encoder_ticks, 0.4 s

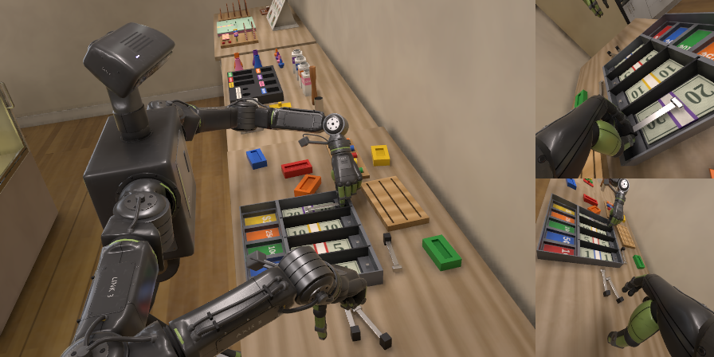R joints 82 97 -79 122 110 -59 -31, 354 -343 182, 0 0 -100, 63 78 0, 77, tips 15 1 124, 24 92 126, 6 93 125, -10 41 66, -22 39 59. L joints 60 44 -66 79 104 -70 -66, 499 187 39, -1 -2 -100, -1 100 -2, 5, tips 17 -32 124, 19 -59 126, 7 -45 62, -10 -43 56, -22 -42 51. Torso joints 454. Base. Camera 249 -910 847, 3 85 -53, 99 -12 -12
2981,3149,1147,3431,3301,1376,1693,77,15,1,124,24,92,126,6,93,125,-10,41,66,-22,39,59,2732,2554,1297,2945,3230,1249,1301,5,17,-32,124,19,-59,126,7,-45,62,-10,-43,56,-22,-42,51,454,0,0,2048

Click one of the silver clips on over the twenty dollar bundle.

2981,3151,1147,3433,3301,1377,1693,76,15,1,124,24,92,126,6,93,125,-10,41,66,-21,39,59,2735,2560,1299,2956,3230,1244,1308,0,16,-40,122,17,-52,123,7,-44,63,-10,-43,56,-21,-42,51,454,0,0,2048
